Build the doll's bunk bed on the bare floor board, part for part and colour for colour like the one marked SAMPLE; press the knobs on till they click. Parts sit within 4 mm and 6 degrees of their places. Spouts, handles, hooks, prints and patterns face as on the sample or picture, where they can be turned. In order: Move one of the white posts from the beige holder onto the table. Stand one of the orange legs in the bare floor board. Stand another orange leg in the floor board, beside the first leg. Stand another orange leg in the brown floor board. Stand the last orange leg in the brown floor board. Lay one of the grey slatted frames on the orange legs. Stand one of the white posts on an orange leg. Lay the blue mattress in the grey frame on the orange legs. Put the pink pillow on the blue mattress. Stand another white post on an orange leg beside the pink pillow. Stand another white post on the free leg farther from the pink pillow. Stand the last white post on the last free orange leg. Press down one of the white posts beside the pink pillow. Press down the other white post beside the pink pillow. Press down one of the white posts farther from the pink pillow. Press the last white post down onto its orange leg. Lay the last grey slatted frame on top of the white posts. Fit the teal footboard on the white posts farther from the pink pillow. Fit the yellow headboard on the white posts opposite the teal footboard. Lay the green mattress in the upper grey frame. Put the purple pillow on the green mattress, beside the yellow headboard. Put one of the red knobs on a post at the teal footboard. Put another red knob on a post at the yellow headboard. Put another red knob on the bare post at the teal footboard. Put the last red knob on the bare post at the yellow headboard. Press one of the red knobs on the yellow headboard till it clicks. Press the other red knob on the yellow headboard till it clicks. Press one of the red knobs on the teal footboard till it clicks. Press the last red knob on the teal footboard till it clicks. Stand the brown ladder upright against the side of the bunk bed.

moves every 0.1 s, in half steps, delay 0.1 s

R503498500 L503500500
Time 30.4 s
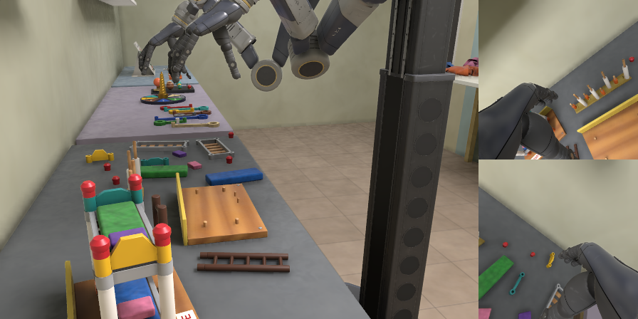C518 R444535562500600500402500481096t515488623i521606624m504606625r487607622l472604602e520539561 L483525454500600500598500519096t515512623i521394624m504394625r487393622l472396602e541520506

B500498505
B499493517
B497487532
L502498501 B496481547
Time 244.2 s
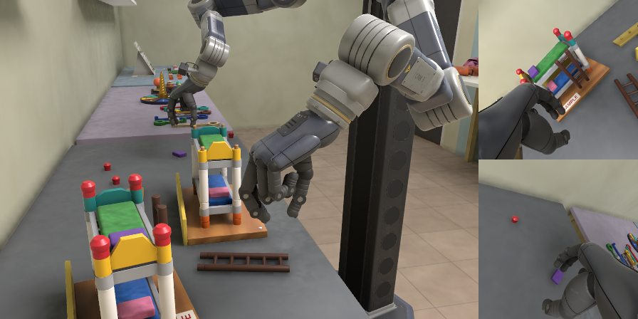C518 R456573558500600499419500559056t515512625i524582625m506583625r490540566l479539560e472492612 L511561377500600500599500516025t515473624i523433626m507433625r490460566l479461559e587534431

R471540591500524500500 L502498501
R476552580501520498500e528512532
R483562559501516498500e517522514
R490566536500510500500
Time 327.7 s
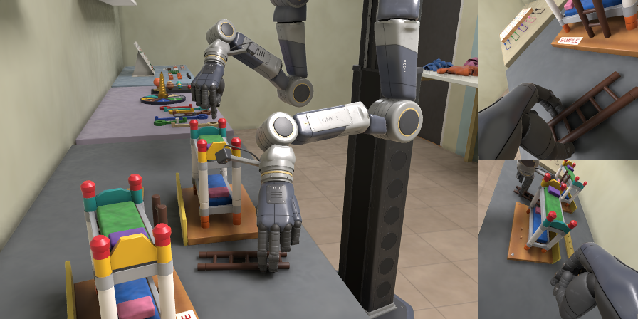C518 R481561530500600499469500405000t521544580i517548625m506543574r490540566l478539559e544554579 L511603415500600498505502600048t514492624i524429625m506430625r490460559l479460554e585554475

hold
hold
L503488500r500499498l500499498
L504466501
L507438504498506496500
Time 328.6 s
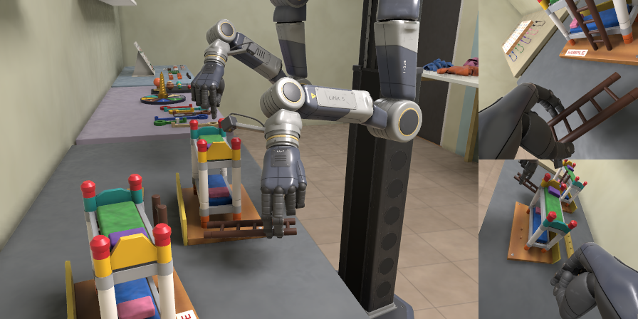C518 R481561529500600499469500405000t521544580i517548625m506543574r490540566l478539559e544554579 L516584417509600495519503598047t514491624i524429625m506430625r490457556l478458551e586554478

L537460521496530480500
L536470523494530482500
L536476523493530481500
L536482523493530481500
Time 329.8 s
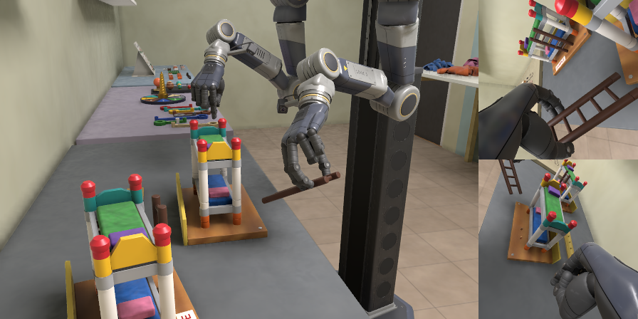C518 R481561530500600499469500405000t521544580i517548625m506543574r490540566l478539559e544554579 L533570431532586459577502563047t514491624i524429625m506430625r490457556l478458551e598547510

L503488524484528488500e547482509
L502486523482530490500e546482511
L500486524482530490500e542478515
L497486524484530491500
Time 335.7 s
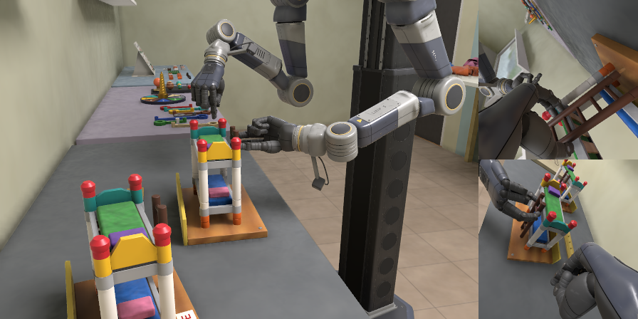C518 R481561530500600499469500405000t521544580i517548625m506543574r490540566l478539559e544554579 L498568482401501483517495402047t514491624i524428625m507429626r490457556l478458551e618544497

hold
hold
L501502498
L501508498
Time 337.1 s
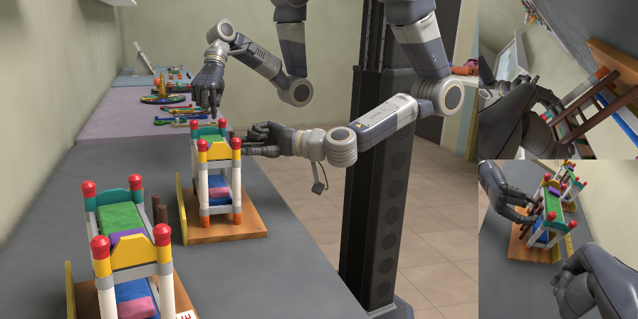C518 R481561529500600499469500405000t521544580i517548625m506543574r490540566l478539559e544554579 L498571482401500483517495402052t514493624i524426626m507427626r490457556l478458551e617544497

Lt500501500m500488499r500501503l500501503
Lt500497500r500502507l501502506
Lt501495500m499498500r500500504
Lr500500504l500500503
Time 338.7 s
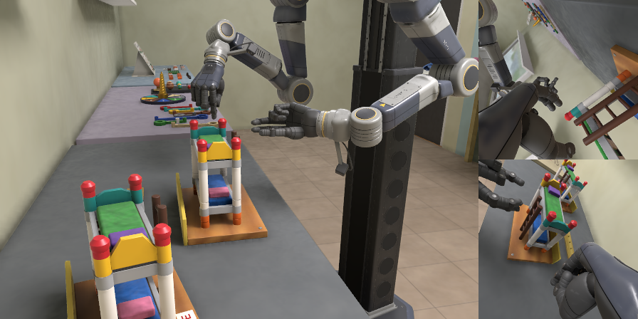C518 R481561529500600499469500405000t521544580i517548625m506543574r490540566l478539559e544554579 L515558487401500483517495402064t515493624i524414626m506414626r490460566l479461559e634528506

L550464525
L531476516
L515488507
hold
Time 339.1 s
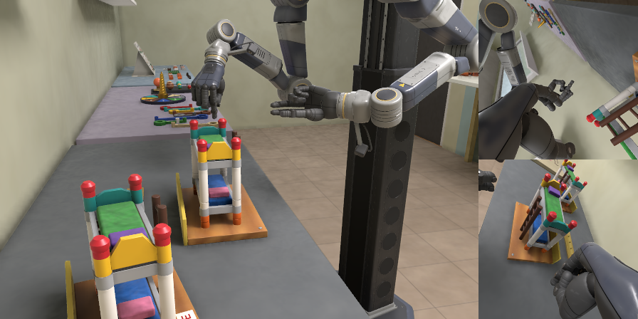C518 R482561530500600499469500405000t521544580i517548625m506543574r490540566l478539559e544554579 L524551492401500483517495402064t515493624i524414626m506414626r490460566l479461559e640520510

hold
hold
hold
L502500501
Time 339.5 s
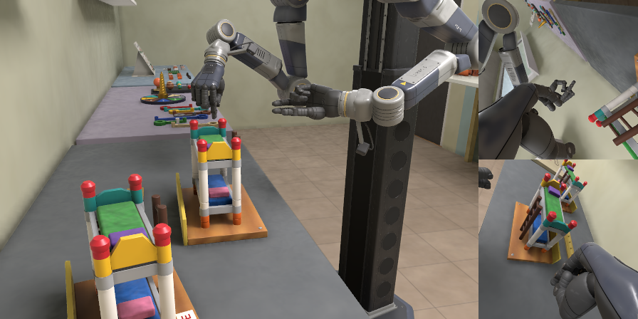C518 R481561530500600499469500405000t521544580i517548625m506543574r490540566l478539559e544554579 L524551492401500483517495402064t515493624i524414626m506414626r490460566l479461559e640519510

L502502501
hold
hold
hold
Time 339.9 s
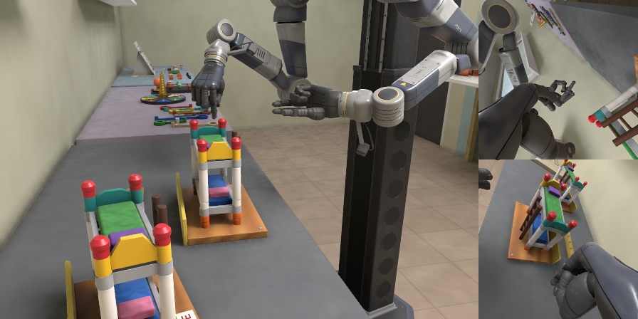C518 R481561530500600499469500405000t521544580i517548625m506543574r490540566l478539559e544554579 L524551492401500483517495402064t515493624i524414626m506414626r490460566l479461559e640519510

hold
Rt500501505i499506502m500500502
Rt499495524i499523504m499502517r500499509l500499503
Rt496473541i500539503m498522540r499507535l501497521
Rt495449537i502547499m498545545r498533553l498518544
Rt496451521i504535497m499555534r498560545l493553544
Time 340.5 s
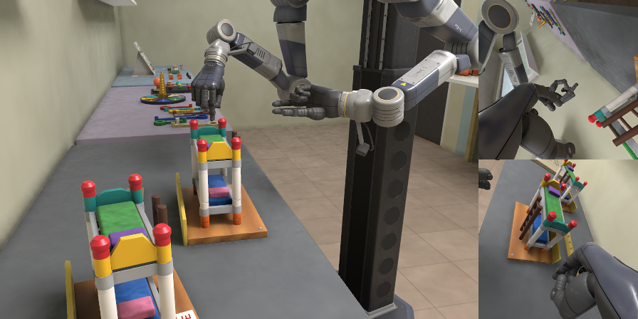C518 R481561530500600499469500405016t518533612i516576629m505551603r489540588l479535571e544554579 L524551492401500483517495402064t515493624i524414626m506414626r490460566l479461559e640519510

Rt498466504i504522496m500544513r499556523l493564523
Rt499486498m500524502r499538503l496549500
Rm500510499r500517498l500519494
Rl501507496
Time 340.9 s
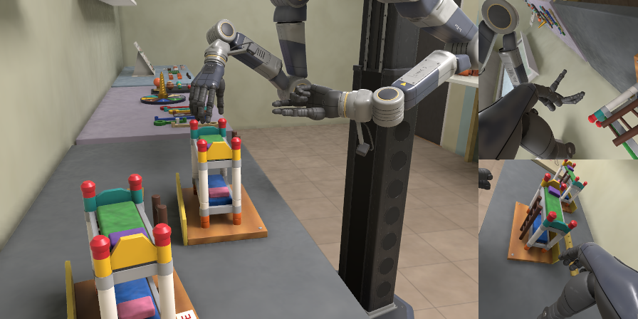C518 R481561530500600499469500405096t515489623i520605624m504604626r488602623l471599605e544554579 L524551492401500483517495402064t515493624i524414626m506414626r490460566l479461559e640519510

Rr500503499l500504498
Rl500503499
hold
Rl500501500
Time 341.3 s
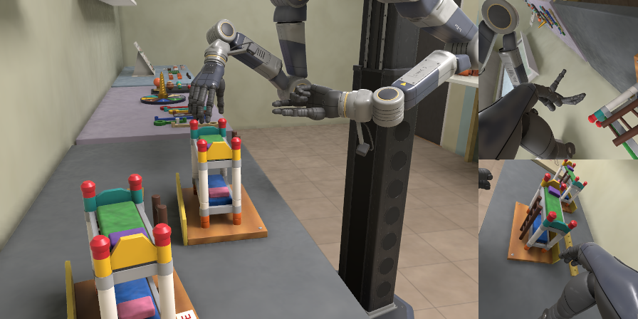C518 R481561530500600499469500405096t515488623i521606624m504606625r488607621l472604602e544554579 L524551492401500483517495402064t515493624i524414626m506414626r490460566l479461559e640519510

hold
hold
hold
hold
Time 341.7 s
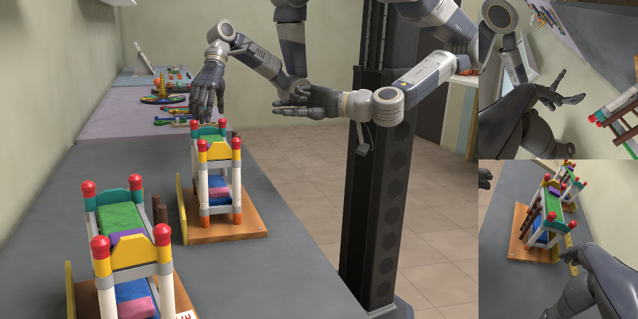C518 R481561530500600499469500405096t515488623i521606624m504606625r488607621l472603603e544554579 L524551492401500483517495402064t515493624i524414626m506414626r490460566l479461559e640519510

hold
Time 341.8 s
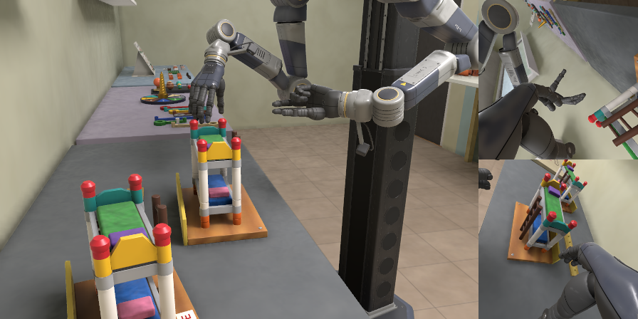C518 R481561530500600499469500405096t515488623i521606624m504606625r488607621l472603603e544554579 L524551492401500483517495402064t515493624i524414626m506414626r490460566l479461559e640519510

Rl500501499
done
